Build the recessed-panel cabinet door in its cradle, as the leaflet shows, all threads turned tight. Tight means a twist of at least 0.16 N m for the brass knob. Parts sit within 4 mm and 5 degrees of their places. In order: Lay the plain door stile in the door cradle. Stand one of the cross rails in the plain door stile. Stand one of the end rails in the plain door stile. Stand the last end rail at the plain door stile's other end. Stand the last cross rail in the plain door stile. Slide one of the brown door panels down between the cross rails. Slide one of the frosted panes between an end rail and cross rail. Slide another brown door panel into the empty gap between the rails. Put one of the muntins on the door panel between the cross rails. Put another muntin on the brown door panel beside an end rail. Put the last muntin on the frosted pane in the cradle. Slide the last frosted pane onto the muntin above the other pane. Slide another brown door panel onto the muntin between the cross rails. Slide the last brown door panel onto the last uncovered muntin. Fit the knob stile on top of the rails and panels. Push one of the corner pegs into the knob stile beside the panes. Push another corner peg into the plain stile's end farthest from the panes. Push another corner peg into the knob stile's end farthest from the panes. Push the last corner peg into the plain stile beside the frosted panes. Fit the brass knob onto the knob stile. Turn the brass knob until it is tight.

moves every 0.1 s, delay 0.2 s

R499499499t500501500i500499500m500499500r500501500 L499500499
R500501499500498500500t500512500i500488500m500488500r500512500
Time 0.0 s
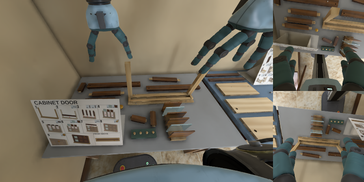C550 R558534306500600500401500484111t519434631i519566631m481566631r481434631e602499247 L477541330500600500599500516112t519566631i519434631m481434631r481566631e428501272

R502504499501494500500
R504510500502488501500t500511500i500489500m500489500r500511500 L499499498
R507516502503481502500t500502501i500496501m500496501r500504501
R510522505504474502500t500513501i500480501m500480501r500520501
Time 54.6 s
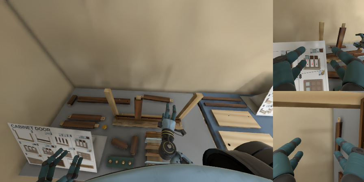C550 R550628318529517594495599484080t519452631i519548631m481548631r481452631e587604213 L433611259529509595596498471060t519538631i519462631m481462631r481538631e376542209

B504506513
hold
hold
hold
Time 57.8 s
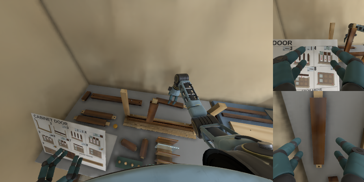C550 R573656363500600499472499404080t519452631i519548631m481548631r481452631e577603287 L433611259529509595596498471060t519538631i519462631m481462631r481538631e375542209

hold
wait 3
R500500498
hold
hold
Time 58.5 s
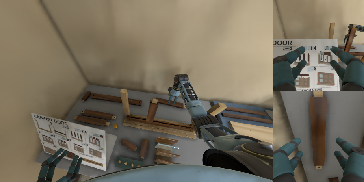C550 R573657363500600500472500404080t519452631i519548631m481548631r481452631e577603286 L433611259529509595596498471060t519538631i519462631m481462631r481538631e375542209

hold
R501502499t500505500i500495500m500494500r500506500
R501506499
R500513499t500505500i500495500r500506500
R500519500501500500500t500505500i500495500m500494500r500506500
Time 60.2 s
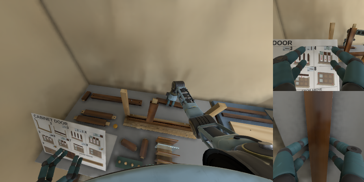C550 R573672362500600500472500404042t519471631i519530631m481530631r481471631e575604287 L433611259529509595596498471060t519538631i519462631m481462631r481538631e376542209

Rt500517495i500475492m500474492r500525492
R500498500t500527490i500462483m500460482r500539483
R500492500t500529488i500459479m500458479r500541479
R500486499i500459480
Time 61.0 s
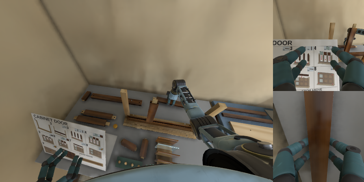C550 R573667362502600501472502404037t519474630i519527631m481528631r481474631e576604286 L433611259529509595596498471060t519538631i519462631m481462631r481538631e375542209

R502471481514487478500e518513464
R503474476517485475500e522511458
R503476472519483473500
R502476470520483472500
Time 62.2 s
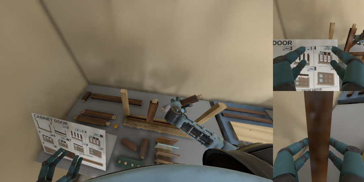C550 R576638337553549569548549427037t519474630i519528631m481528631r481474631e602603250 L433611259529509595596498471060t519538631i519462631m481462631r481538631e375542209

R497472458518483470500
R497470454517482470500
R497469448515482471500
R497469443513482473500
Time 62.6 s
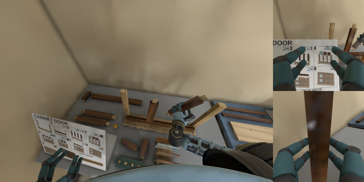C550 R575628324549515586576541450037t519474630i519527631m481528631r481474631e610595244 L433611259529509595596498471060t519538631i519462631m481462631r481538631e375542209

R498473443510484476500
R498478446506486481500
R498485457503490486500
R499491469501493491500
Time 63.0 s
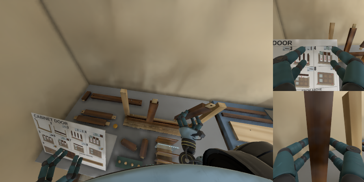C550 R573618306531490595594520472037t519474630i519527631m481528631r481474631e618583242 L433611259529509595596498471060t519538631i519462631m481462631r481538631e375542209

R500496483
R500498492
R500500498500500499500
hold
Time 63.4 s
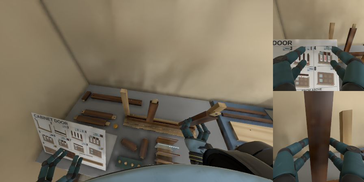C550 R573614296522487597597511480037t519474630i519527631m481528631r481474631e621576242 L433611259529509595596498471060t519538631i519462631m481462631r481538631e375542209

R500500500
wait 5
R499500500 B499503502
B498511509
B496523518
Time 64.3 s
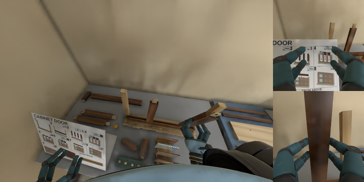C550 R573614295522487597597510479037t519474630i519527631m481528631r481474631e621576242 L433611259529509595596498471060t519538631i519462631m481462631r481538631e375542209

B494534528
B492544536
Rt500526490m500458478 B491552542
R499499499 B490558546
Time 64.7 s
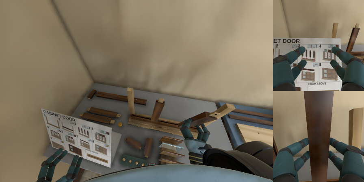C550 R571615295522487597597511480037t519474630i519527631m481528631r481474631e619576241 L432611259529509595596498471060t519538631i519462631m481462631r481538631e373542209

B488560548
B488560548
B489557546
B490552542
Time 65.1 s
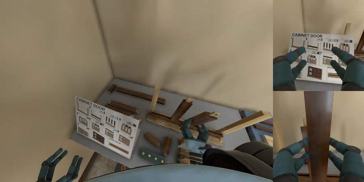C550 R572614295522487597597510479037t519474630i519527631m481527631r481474631e622576241 L433611259529509595596498471060t519538631i519462631m481462631r481538631e376542209

B491545537
B494536529
B496525520
B498512510
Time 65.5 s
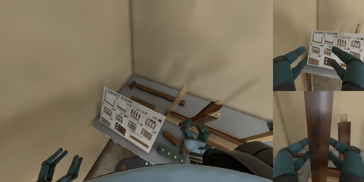C550 R573614295522487597597510479037t519474630i519527631m481527631r481474631e623576242 L433611259529509595596498471060t519538631i519462631m481462631r481538631e377542210

hold
hold
hold
hold
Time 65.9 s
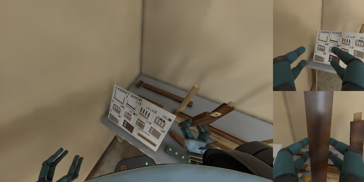C550 R573614295522486597597510479037t519474630i519527631m481527631r481474631e623576243 L434611259529509595596498471060t519538631i519462631m481462631r481538631e377542210

hold
hold
hold
hold
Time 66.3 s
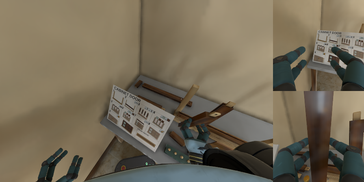C550 R572614295522487597597510479037t519474630i519527631m481527631r481474631e621576242 L433611259529509595596498471060t519538631i519462631m481462631r481538631e375542209

R501503506500501499500
R501506512500502498500
R503509524499505497500
R507511534497509497500
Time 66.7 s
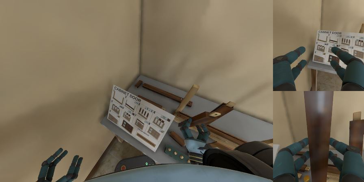C550 R572615296522487597597510479037t519474630i519527631m481527631r481474631e621576242 L433611259529509595596498471060t519538631i519462631m481462631r481538631e375542209

R512509545494514497500
R516506551491518498500
R519502551490518499500
R519499547490516500500
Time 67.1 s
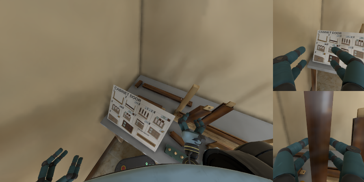C550 R575618306530488594595506470037t519474630i519527631m481527631r481474631e619581242 L433611259529509595596498471060t519538631i519462631m481462631r481538631e375542209

R518499539492511501500
R515500531494507501500
R512501521
R508502514
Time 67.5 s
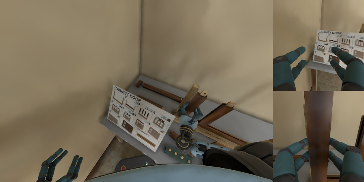C550 R581619322548497588588501452037t519474630i519527631m481527631r481474631e617586245 L433611259529509595596498471060t519538631i519462631m481462631r481538631e375542209

R505501507
hold
hold
hold
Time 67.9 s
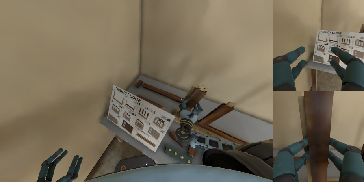C550 R585620328551500586586500449037t519474630i519527631m481527631r481474631e617586247 L433611259529509595596498471060t519538631i519462631m481462631r481538631e375542209

R500500500
R500501501499500500500
R500502502499501501500
R500504502
R500505501
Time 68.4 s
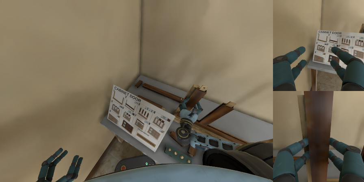C550 R585620329551500586586500449037t519474630i519527631m481527631r481474631e617586248 L433611259529509595596498471060t519538631i519462631m481462631r481538631e375542209

R500507500
R500507500
R500507500
R500507500
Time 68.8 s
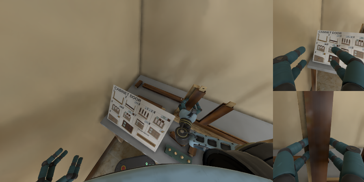C550 R585622329551501586586500449037t519474630i519527631m481527631r481474631e616588247 L433611259529509595596498471060t519538631i519462631m481462631r481538631e375542209

R500507500
R500507500
R500507500
R500507500
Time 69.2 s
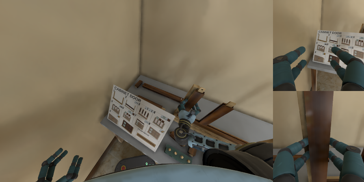C550 R585624329551501586586500449037t519474630i519527631m481527631r481474631e615589247 L433611259529509595596498471060t519538631i519462631m481462631r481538631e375542209

R500507500
R500508500
R500508499
R500507499
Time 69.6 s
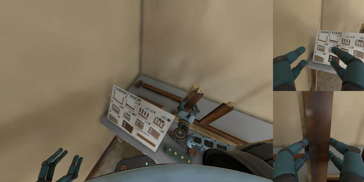C550 R585627329551501586586500449037t519474630i519527631m481527631r481474631e614590247 L433611259529509595596498471060t519538631i519462631m481462631r481538631e375542209

R500507500
R501507500t500525491i499459480r499540479
R500507500
R500506500
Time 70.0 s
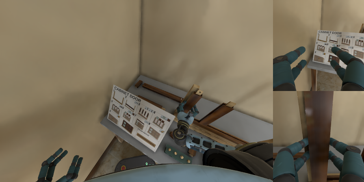C550 R584630329551501586586500449037t519474630i519527631m481527631r481474631e613592246 L433611259529509595596498471060t519538631i519462631m481462631r481538631e375542209

R500508500
R501500500
hold
hold
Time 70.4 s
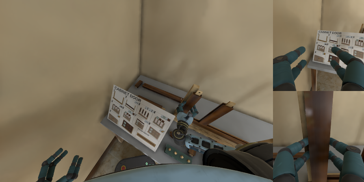C550 R585630330551500586586500449037t519474630i519527631m481527631r481474631e612593247 L433611259529509595596498471060t519538631i519462631m481462631r481538631e376542210

hold
hold
hold
Rt500514496i500476492m500475491r500524491 L495498497501501501500t500505500i500496500m500496500r500504500
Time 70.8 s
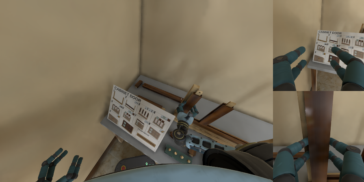C550 R585630329551501586586500449037t519474630i519527631m481527631r481474631e613592246 L433611259529509595596498471060t519538631i519462631m481462631r481538631e375542209

R500500499t500501500i500498500m500498500r500502500 L488495494502501503500
R498500496t500498500i500502500m500502500r500498500 L477490490504503506500i500496500
R495499491t500497500i500504500m500504500r500496500 L467486486505503509500
R490498482500499500500t500491500i500509500m500508500r500491500 L456480482506503513500
